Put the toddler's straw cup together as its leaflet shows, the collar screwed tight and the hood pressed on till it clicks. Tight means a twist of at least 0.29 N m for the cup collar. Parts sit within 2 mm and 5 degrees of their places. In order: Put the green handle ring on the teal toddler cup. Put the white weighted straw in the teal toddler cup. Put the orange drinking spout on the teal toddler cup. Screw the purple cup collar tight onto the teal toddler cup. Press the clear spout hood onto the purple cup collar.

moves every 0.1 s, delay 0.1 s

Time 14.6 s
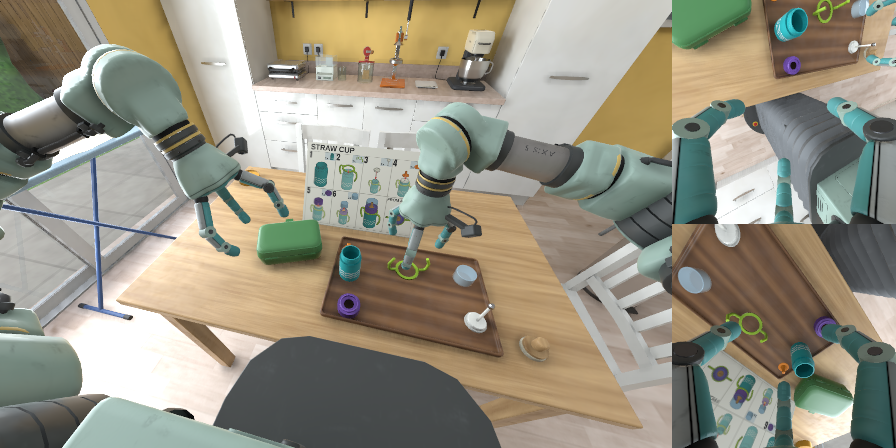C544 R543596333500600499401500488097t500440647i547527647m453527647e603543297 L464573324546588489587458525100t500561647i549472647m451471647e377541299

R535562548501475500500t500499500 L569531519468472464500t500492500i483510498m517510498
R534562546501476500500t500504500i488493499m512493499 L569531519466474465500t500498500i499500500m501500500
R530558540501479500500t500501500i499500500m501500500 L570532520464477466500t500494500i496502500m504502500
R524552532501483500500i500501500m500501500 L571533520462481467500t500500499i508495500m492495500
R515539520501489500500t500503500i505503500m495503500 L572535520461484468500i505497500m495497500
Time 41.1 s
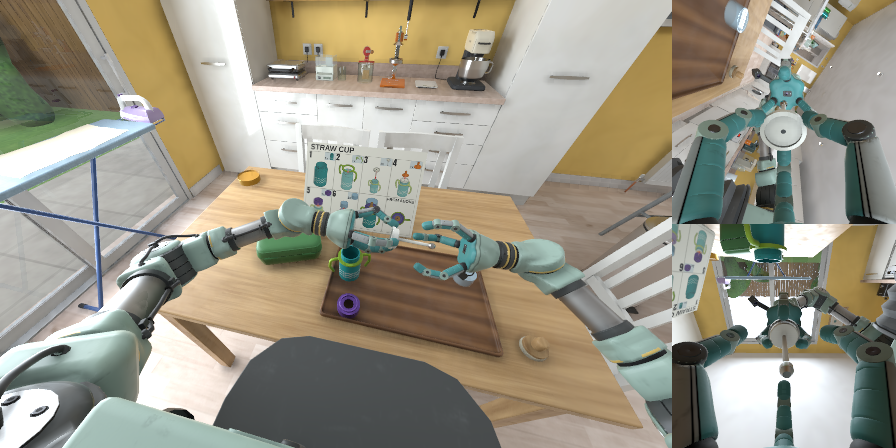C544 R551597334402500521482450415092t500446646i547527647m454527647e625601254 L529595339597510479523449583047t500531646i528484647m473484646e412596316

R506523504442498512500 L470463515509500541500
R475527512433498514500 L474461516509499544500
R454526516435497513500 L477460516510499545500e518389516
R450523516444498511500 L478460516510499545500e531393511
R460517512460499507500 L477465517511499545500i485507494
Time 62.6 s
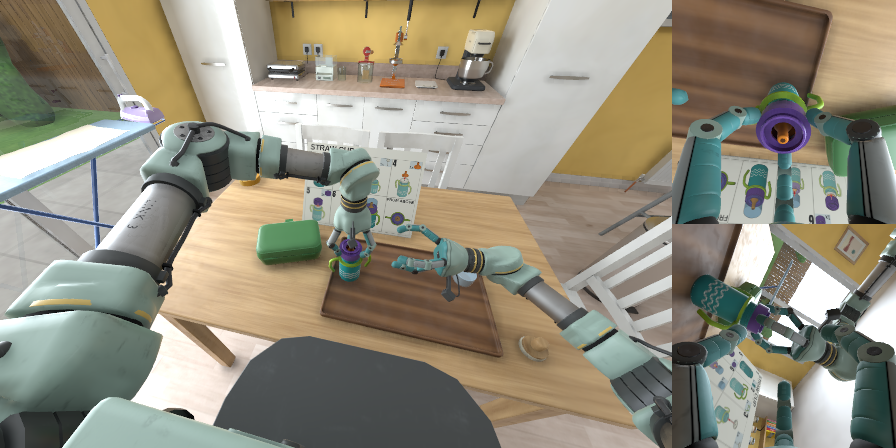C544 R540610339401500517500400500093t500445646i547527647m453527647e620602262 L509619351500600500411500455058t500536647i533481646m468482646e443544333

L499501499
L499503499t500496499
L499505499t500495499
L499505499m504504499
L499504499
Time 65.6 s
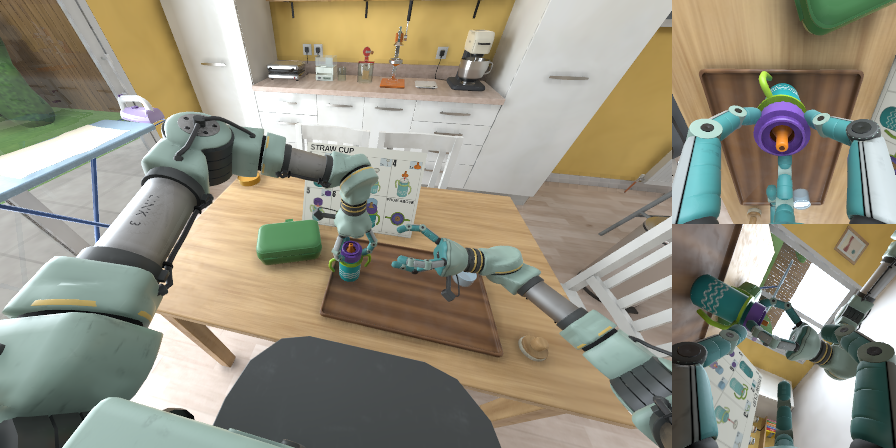C544 R540610340401500517500400500093t500445646i547527647m453527647e620602263 L510622352501600500480500598055t500534645i533482646m469483645e445540333

L499503498500577501500
L499503498500577501500
L499503499500577500500i469517486m532517484
L498503499500577500500
L498503498500578500500
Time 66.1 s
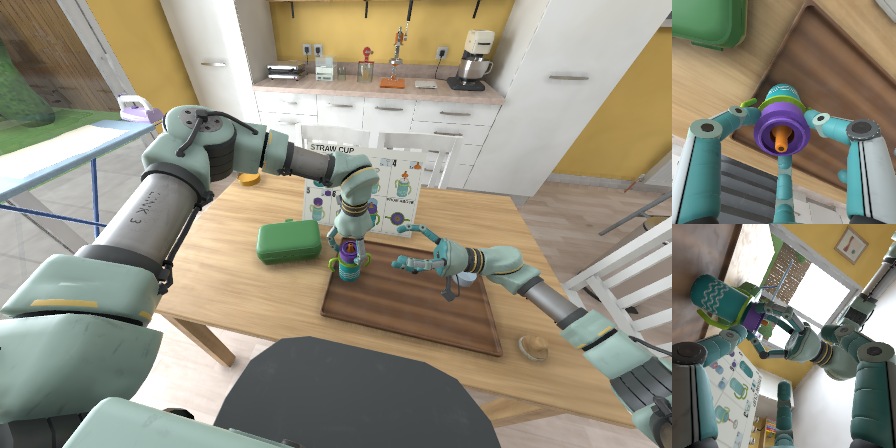C544 R540610340401500517500400500093t500445646i547527647m453527647e620602263 L510623351500600500571500571055t500534645i533482646m469483645e446538333

L498503498500578500500
L498503498500578501500
L498503498500577501500
L498503499500577500500
L498503499500577500500
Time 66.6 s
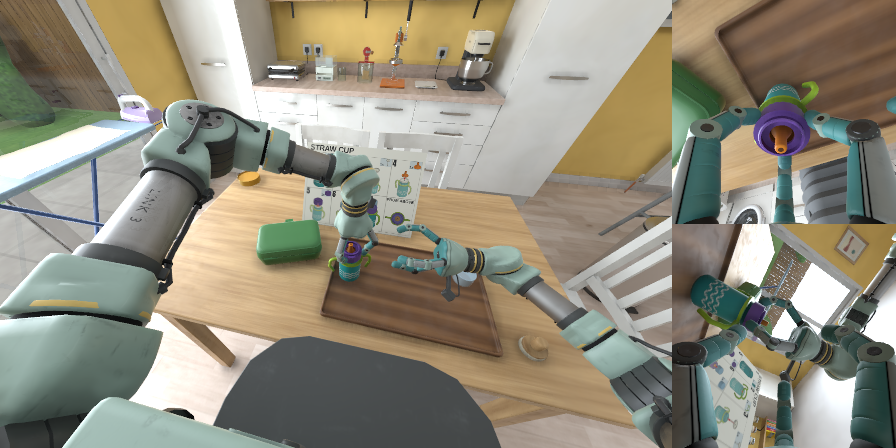C544 R540610340401500517500400500093t500445646i547527647m453527647e620602263 L510623351500600500598500479055t500533645i533482646m469483645e447536333

L498503499500577500500m533516485
L498503499500577500500
L498503499500577500500
L498503499500577500500
L498503500500577500500
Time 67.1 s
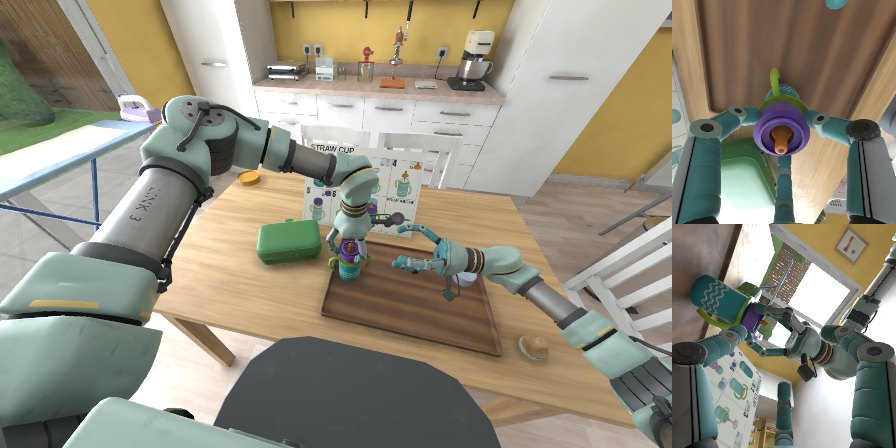C544 R540610340401500517500400500093t500445646i547527647m453527647e620602263 L510623351500600500537500407055t500533645i533482646m469483645e448535332

L498503499500577500500
L498503499500576500500
L499503499500569500500
L499503499500558500500
L499503499500540500500
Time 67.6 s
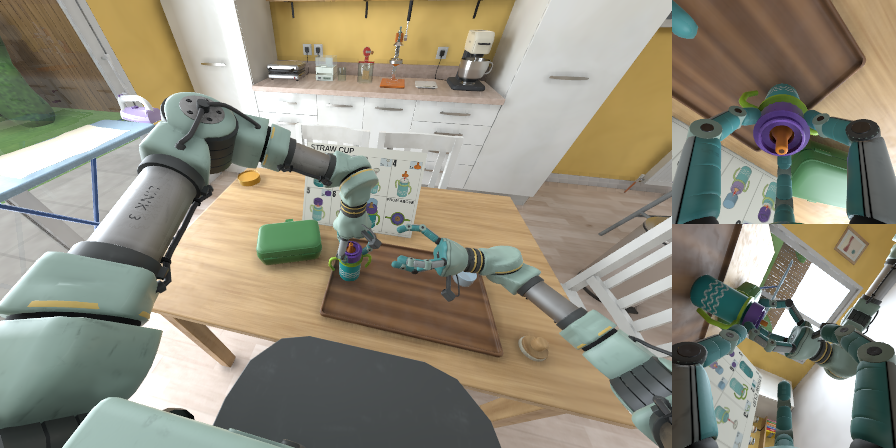C544 R540610340401500517500400500093t500445646i547527647m453527647e620602263 L509623351500600500446500416055t500533645i533482646m469483645e448534332

hold
hold
hold
hold
hold
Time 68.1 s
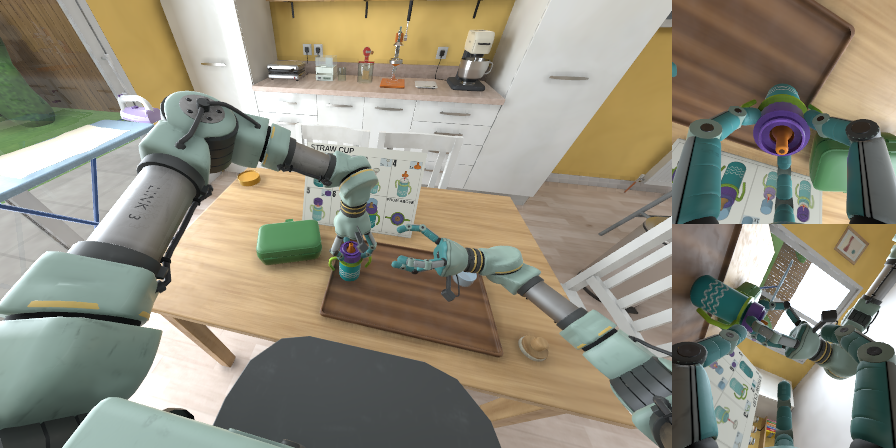C544 R540610340401500517500400500093t500445646i547527647m453527647e620602263 L509623351500600501426500433055t500533645i533482646m469483645e448534332

R498498499 L500496498
R498497499 L500488498499498500500
L499477498499482500500
L497467497500463499500e496478494
L495462496501444499500e493476493
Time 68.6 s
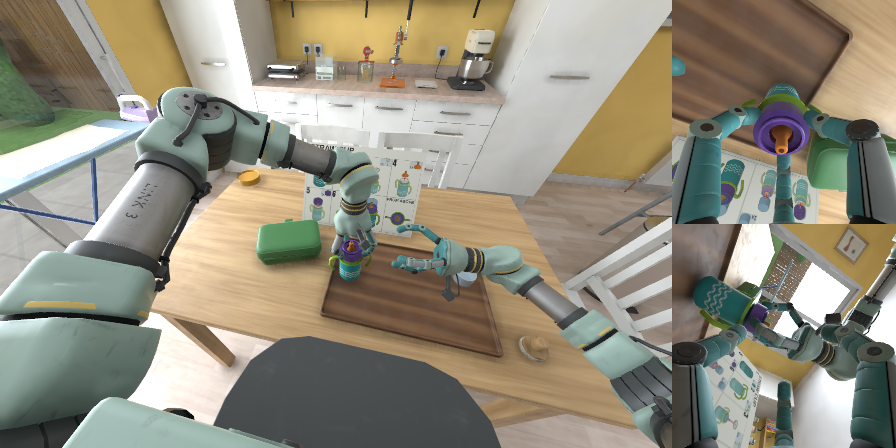C544 R540609339401500517500400500093t500445646i547527647m453527647e620602262 L509620351499600500431499428055t500533645i533482646m469482646e448532331

L493462494501432500500
L492464494500426500500
L492466494500423500500t499476491i467516486m533517484
L491468493500421500500
L491470493500421500500
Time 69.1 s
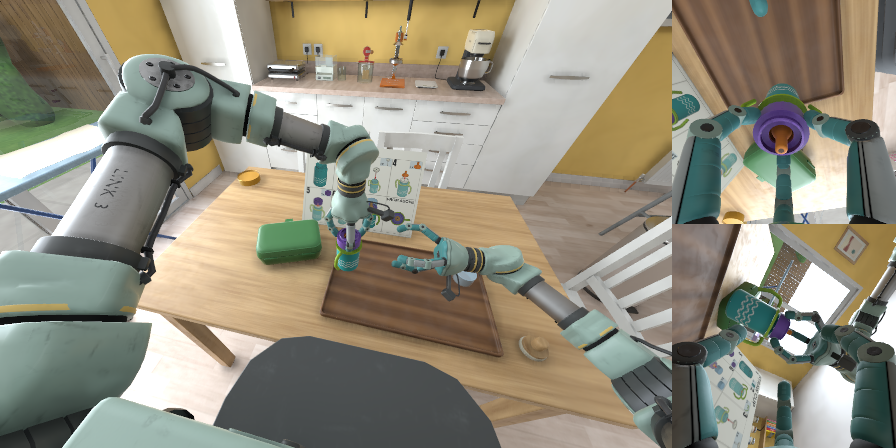C544 R540609339401500517500400500093t500445646i547527647m453527647e620601262 L507607349500600500512500401055t500533645i533482646m469482645e445523329

L491470493500421500500
L491471493500421499500
L492472493500421500500
L492472493500421500500e493482491
L492472493500420500500
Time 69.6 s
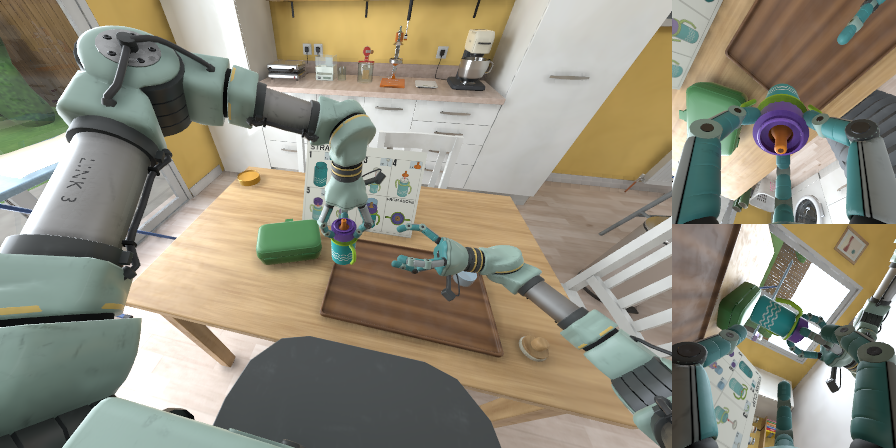C544 R540609339401500517500400500093t500445646i547527647m453527647e620601262 L504596347500600500591500459055t500533645i533481646m470481645e440517326

L491472493500420500500
L491473493500421500500
L491473493500421500500
L492473493500421500500t499477491i467516485m533519483
L492473493500421500500e496482489
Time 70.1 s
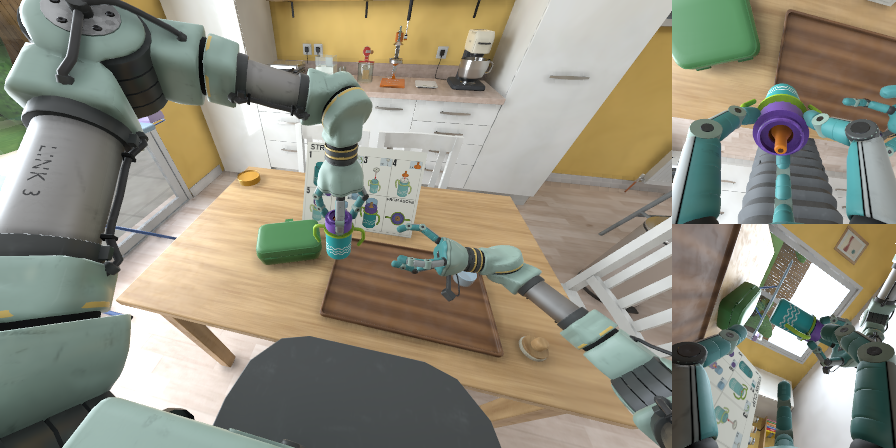C544 R540609339401500517500400500093t500445646i547527647m453527647e620601262 L501586345500600500582500557055t500533645i534481646m470481645e437510322

L492473493500421500500
L491473493500421501500
L491473493500420501500
R498498499 L491472493500420500500
R496495499505501499500 L492472493500421500500
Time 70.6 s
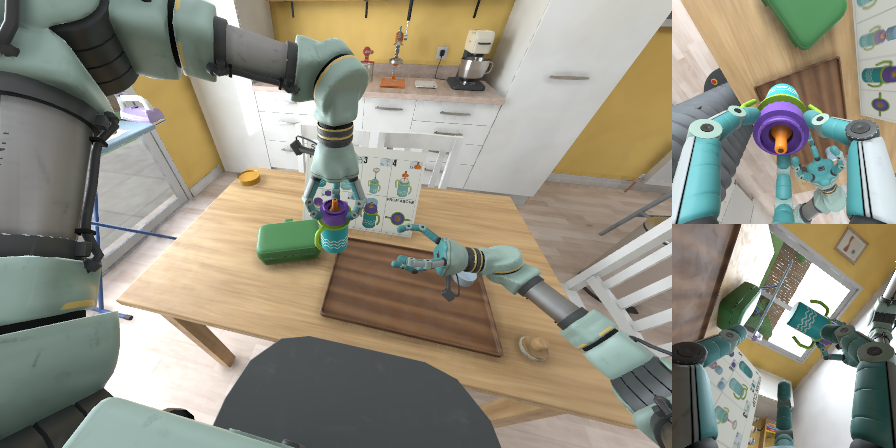C544 R540609339401500517500400500093t500445646i547527647m453527647e620601262 L499577342500600500494500600055t500533645i533481646m469482645e435502317

R492489498513502498500 L491471493500421500500e498480484
R484477496529503494500 L491471493500421500500
R476466494544504491500 L491470492500421500500
R470457492557505488500 L491469492500421500500
R467453491565505486500 L491469492500421500500
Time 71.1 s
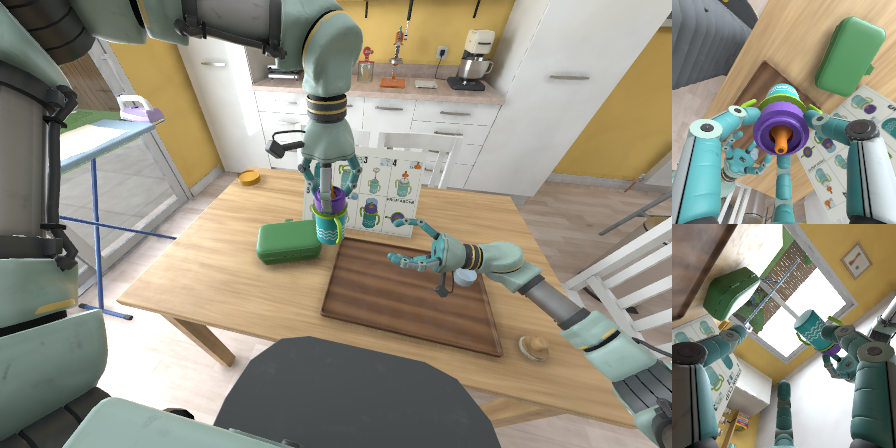C544 R535603339402500520494405471093t500445646i547527647m453527647e620602262 L496566340500600500411500546055t500533645i533481646m469482645e433495311

R466452491570506484500 L490468492500421500500
R466452492572506482500 L490468492500424500500
R466452492572506481500 L491472493500436500500i466515485
R464452492571506480500 L493478494500452500500e503485484
R459454493571506478500 L496486496500471500500
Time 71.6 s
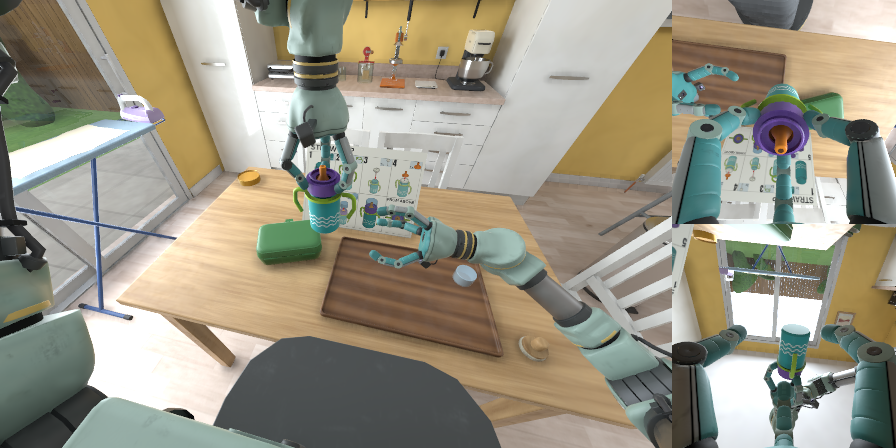C544 R523586336404500527474467409093t500445646i547527647m453527647e619602263 L492555338500600500411500454055t500533645i533481646m469482645e432487303

R454457494568506478500 L497492498500485500500m533517484
R451466497555505482500
R452477499539503487500
R461487500523502493500
R472493500
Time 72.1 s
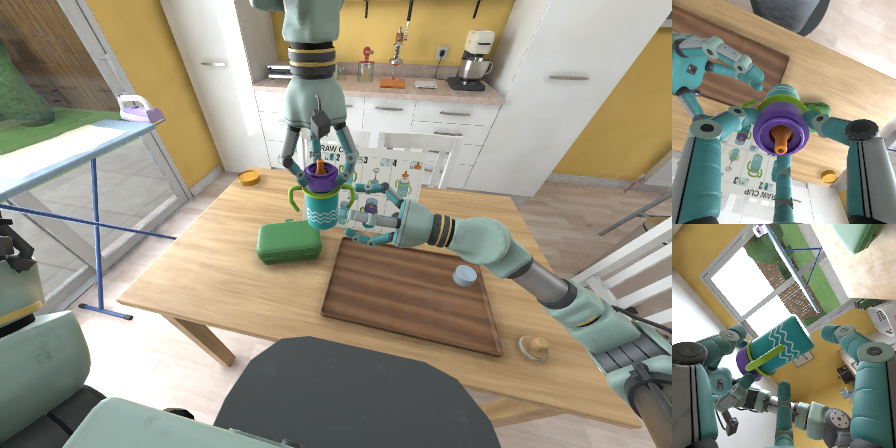C544 R506573335406500534470544415093t500445646i547527647m453527647e615596274 L492553337500600500422500438055t500533645i533481646m469482646e432484300

L500498498
R493498499
R497498499500500500500
hold
hold
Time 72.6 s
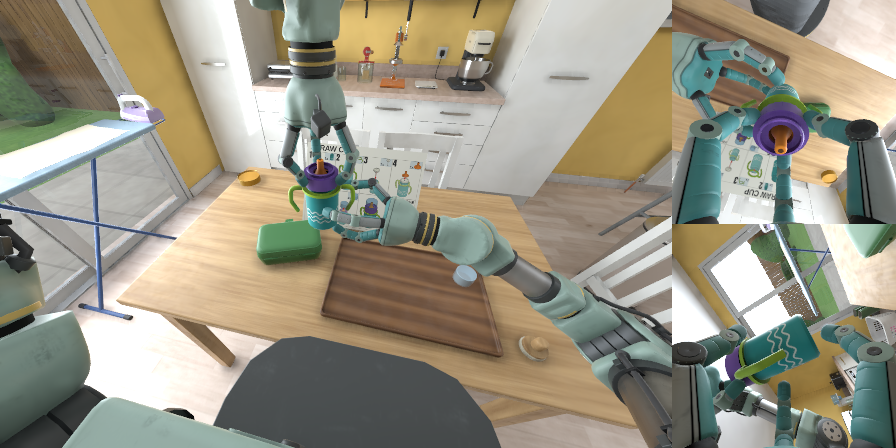C544 R501572336406499534470550419093t500445646i547527647m453527647e611595279 L492553337500600500422500438055t500533645i533481646m469482646e432484300

R499499499
R498499499t500505500i496498500m503498500
R494499499t500506500m504497500
R489499500i496498500
R483498501t500505500i496498500m504498500
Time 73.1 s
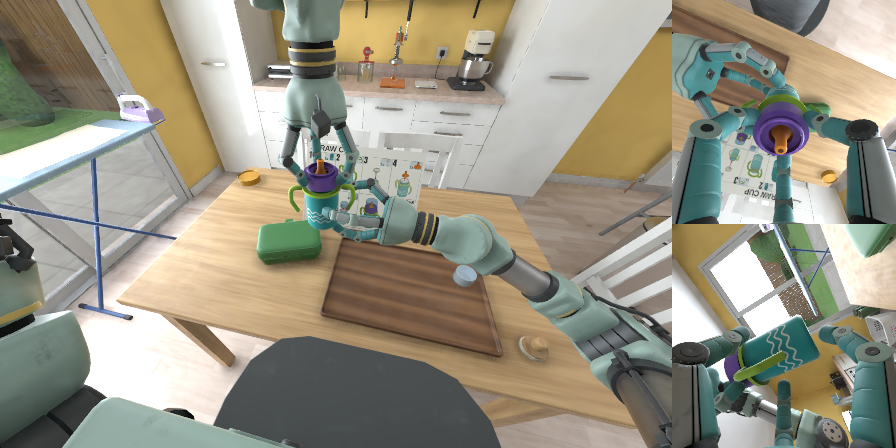C544 R500572336406500534470550419086t500450646i544525647m456525647e611595279 L492553337500600500422500438055t500533645i533481646m469482646e432484300

R480498501t500505500i496498500m504498500
R481498501t500505500i496498500m504498500 Lt499478492m533517483
R485499500t500505500i496498500m504498500
Rt500505500i496497500m504498500
Rt500500501i496497500m504497500
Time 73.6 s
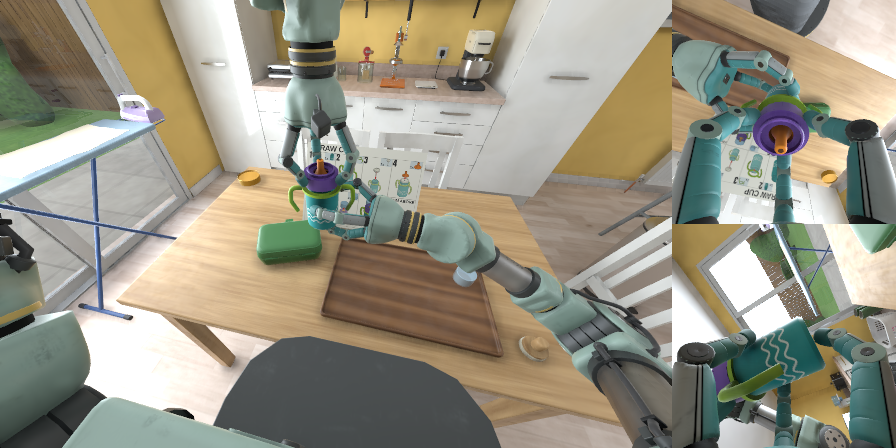C544 R494572337406500534470550419074t500456646i539523647m460523647e606596283 L492553337500600500422500438055t500533645i533481646m469482645e433484300

Ri499500500m500499500
Rt500509498i490494498m511494498
Rt500520495i479489494m521488494
Rt500526492i472484490m529483490
Rt500524493 Lt499478492m534517483
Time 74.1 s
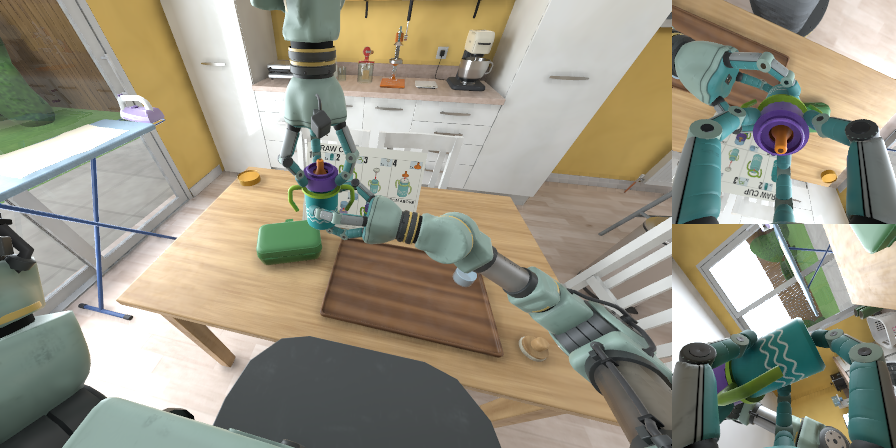C544 R494572337406500534470550419069t500458646i536521646m463522646e605597283 L492553337500600500422500438055t500533645i533481646m469482645e433484300

hold
hold
R500498497500497500500 L501499498500512500500
R502498496500494500500 L503499497500527500500
R505499496500491499500 L506499495500545499500
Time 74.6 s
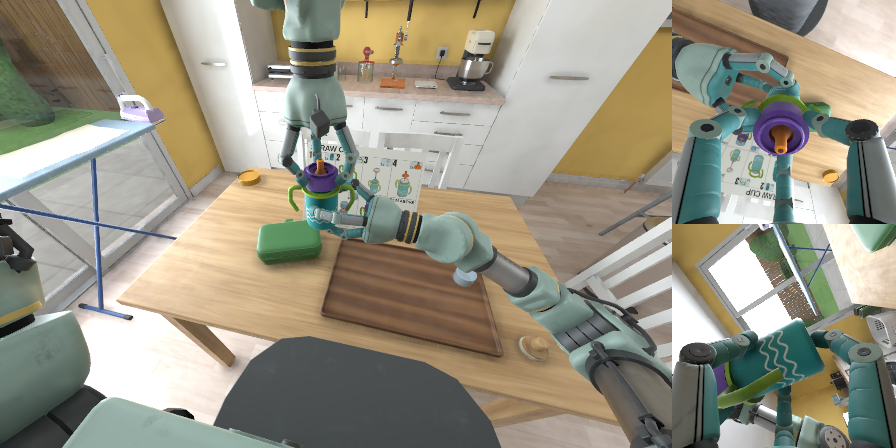C544 R494572337406500533471550418068t500459646i536521646m463522646e606597283 L492553337500600500419499442055t500533646i533481646m469482645e433484300

R507498495500488500500 L508499494500559499500
R508498494500487500500 L509499493500568499500
R509498493501485500500m527482490 L509499492500573499500
R509498493501485500500 L509499491500574500500
R509498493501484500500 L509498491500575500500
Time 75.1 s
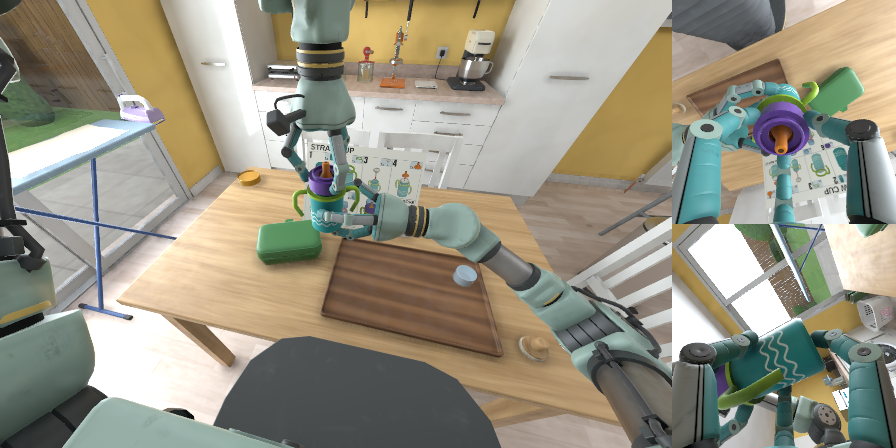C544 R497572335402500518484550415067t500459646i536521646m463522646e606596283 L495553335500600500401500515055t500533646i533481646m469482646e432487303

R509498493500484500500 L510499491500574500500
R509498494500485500500t500522494m526481490 L510499492500575500500
R509498494500485500500 L510499492500574499500e506507508
R509498494500485500500 L509499492500575500500
R508498494500485501500 L509498491500574500500
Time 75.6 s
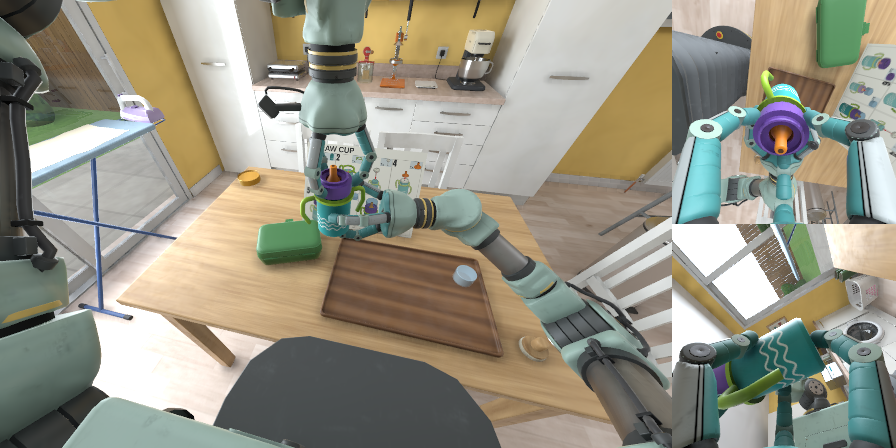C544 R500572332400500499501550414067t500459646i536521646m463522646e603597284 L499553333500600500456500590055t500533646i533481646m469482646e433490306

R509498493500485501500 L509498490500575500500t499478492
R509498494500485501500 L509499491500574500500t499478492m533516484
R509498494500485500500 L509499491500575500500
R509498494499485500500 L509499491500574500500
R509498493500485500500i475485491m526480490 L509499491500575500500
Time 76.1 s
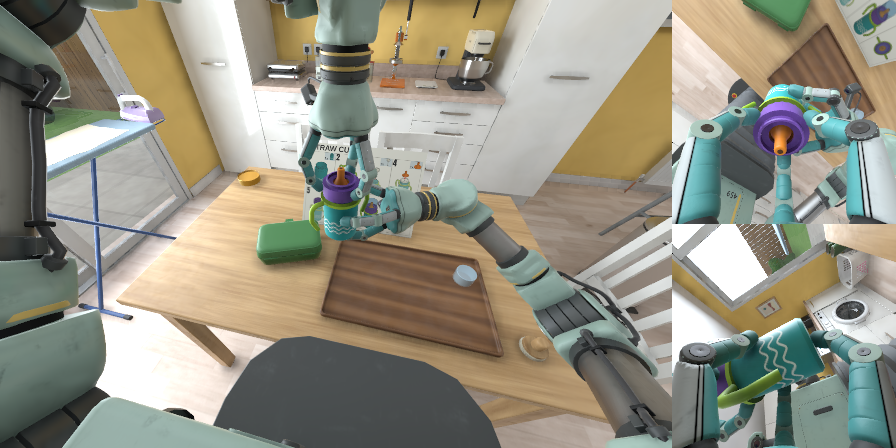C544 R503572330402500479518550415067t500459646i535520646m463522646e601595288 L502553330500600500549500587055t500533646i533481646m469482645e435491308

R509498493500484500500 L509499490500574500500
R509498493500484501500 L508499490500575500500e508504505
R508498493500484501500 L508499490500574500500e508503504
R508499493499485500500 L508499491500575500500
R508498493500485500500 L508499491500574500500t499478492m534515483
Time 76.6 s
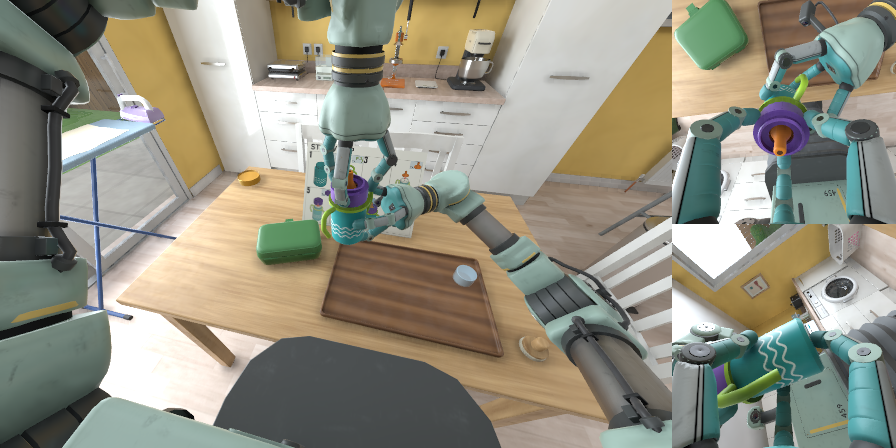C544 R507572327408500460534550421067t500458646i535520646m462521646e597591292 L506553326500600500600500509055t500533646i533481646m469482645e437493310

R508498493500485500500 L508499491501575500500
R508498493500485500500 L508499491501574500500
R508498493500485500500 L507499491501575500500
R507499493500485500500 L507499492500574500500
R507499493500485500500 L507499492500573500500
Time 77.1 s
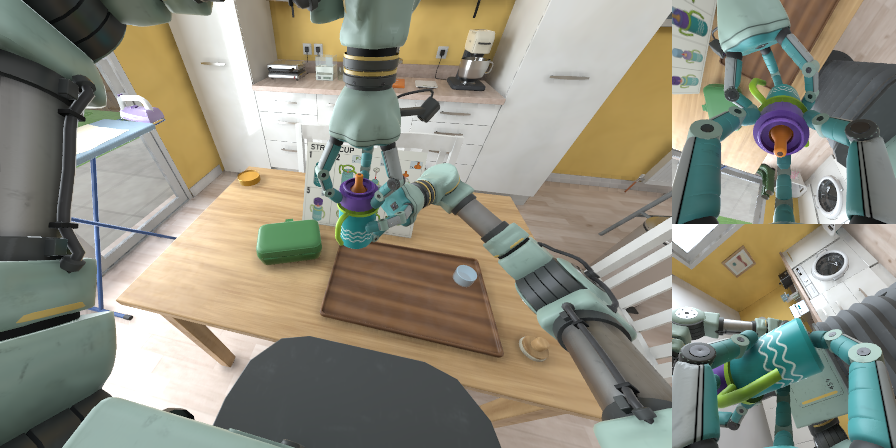C544 R510572325418500443549550428067t500458646i535520646m462521646e593586297 L509553323500600500564500423055t500533646i533481646m469482645e439494311

R506499493500486500500 L507499493500566500500
R505499494500488500500 L506499494501557500500
R503499495t500523493i477485492 L504499495501544500500
L502498497500533500500
L501498498500525500500
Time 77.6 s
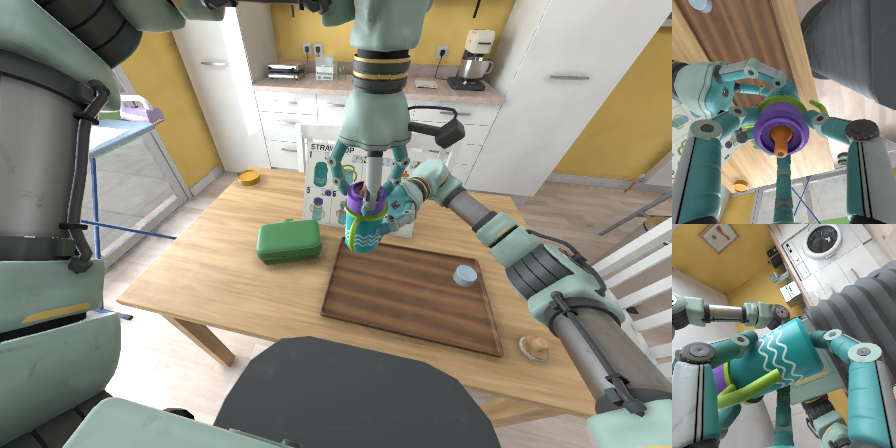C544 R513572323427499431559550437067t500458646i535520646m462521646e588581301 L512553321500600500492500400055t500533646i533481646m469482646e442496313

L500498499500522500500
L500498499500520500500
L500498499501520500500
L499498499501520500500
L499498498501520500500
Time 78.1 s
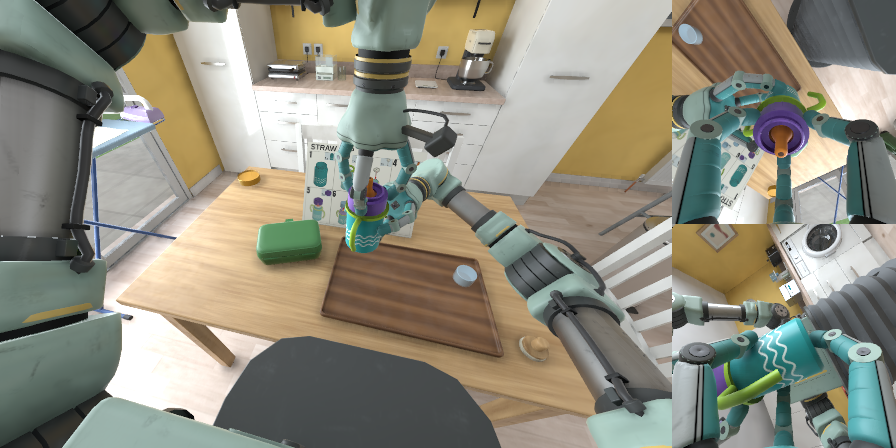C544 R513572323428500431560550437067t500458646i535520646m462521646e588581301 L512553321500600499464499407055t500533646i532480646m469482646e442496313

L499498498500521500500
L500498499500521499500
L500499499500521499500t499479492i469518484m536513483
L500499499500520500500
Rm527480489 L499499499501516500500
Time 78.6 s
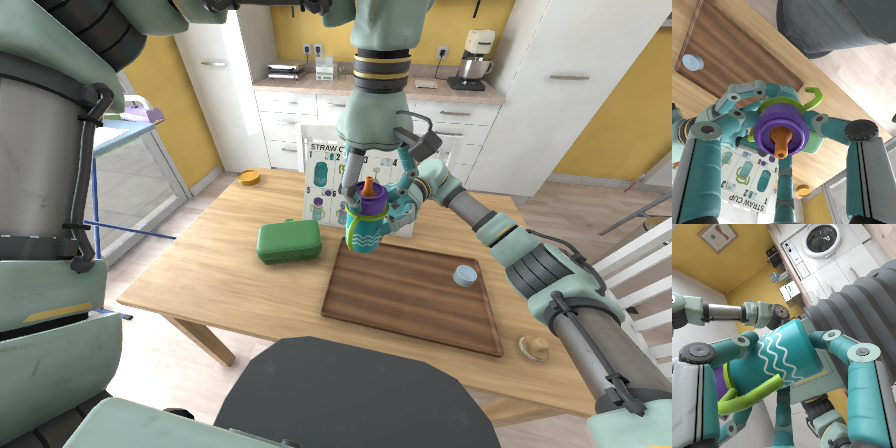C544 R513572323427500432559550437066t500459646i534520646m462521647e588581301 L512553321500600499442500419055t500532646i530478646m467483646e442497313

L499499499501511500500
L499498499501507500500t499479492i471521485m538511483
R500498498500500500500 L500499499500500500500t499479492i472521485m539510483
Ri479486493m528479489 Lt499479492i472522485m539509483
L500499498t499479492i472522485
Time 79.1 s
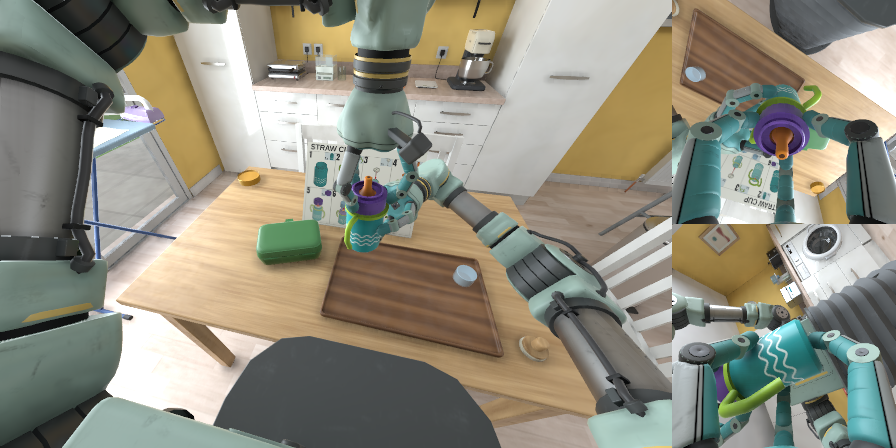C544 R513572323426500432559549436066t500460645i533520646m462521647e589581301 L512553321500600500434500425055t500532646i530478645m466484646e442497313

R499499498 Lt499479492
Lt499479492i472521485m539510483
Rt500519495i483488494m524483491 Lt499479493
R499498498t500508499i493495499m510492498 L499498498t499479493i472522485m539509483
R499497498t500499500i501500500m499500500 L500497499t499479493
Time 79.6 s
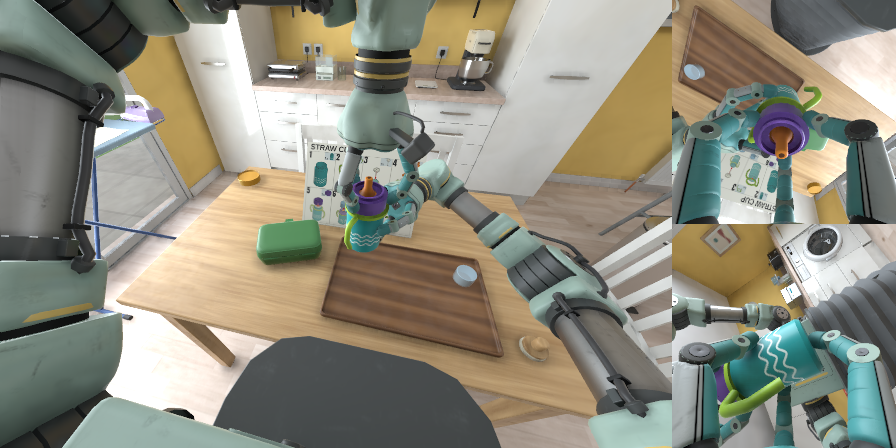C544 R513572323426500433558550436066t500460645i534520646m462522647e589582300 L512553321500600500436500424055t500532646i531479645m467482646e442497314

R499496497t500498500i502501500m498500500 Lt499479492m539510482
Rt500496500i503502500m498500500 L500497499t499480492m539514480
Rt500496500i503502500m497500500 Lt499480493i466517485m536517481
R500498499t500490500i510506500m491503499 Lt499480492i464515484m533519482
R503499503t500489501i511506501m489504499 Lt499480492i462513484m530520483
